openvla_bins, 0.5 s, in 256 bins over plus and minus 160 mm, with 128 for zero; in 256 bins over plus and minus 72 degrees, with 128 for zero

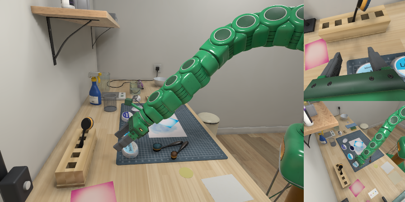R -126 150 640, -76 64 13, -15 -36 92, 71. Camera 460, 5 -93 -36

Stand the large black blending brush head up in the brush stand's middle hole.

done
